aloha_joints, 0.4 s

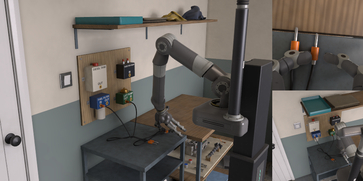R joints -14 52 -17 118 141 -18 43, 500 -121 816, 1 -40 -92, -99 -12 5, 22, tips 0 -24 158, 30 122 159, 0 22 160, -30 125 157. Torso joints 847. Camera -529 1396 1600, 63 -73 -26, -76 -65 -1
[-0.248, 0.916, -0.293, 2.066, 2.469, -0.312, 0.745, 0.15, 0.000, -0.024, 0.158, 0.030, 0.122, 0.159, 0.000, 0.022, 0.160, -0.030, 0.125, 0.157, 0.847]

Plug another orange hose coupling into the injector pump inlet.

[-0.184, 0.923, -0.217, 2.062, 2.469, -0.399, 0.930, 0.15, 0.000, -0.024, 0.158, 0.030, 0.126, 0.156, 0.000, 0.022, 0.161, -0.030, 0.125, 0.157, 0.847]
